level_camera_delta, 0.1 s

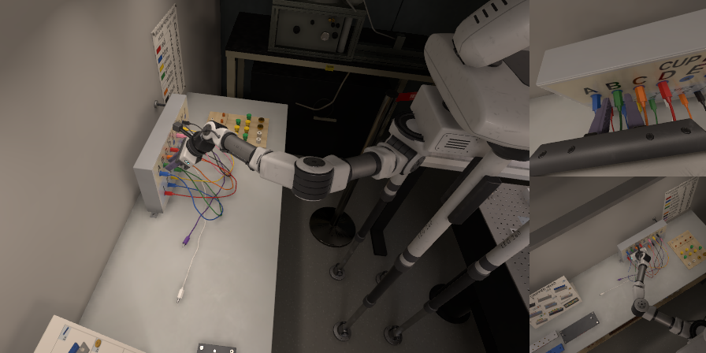R -256 784 747, -71 70 4, 6 1 100, 25. Base. Camera 1760, 6 74 67, 100 -9 0

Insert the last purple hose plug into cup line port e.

R501498500500500500505 B500500500
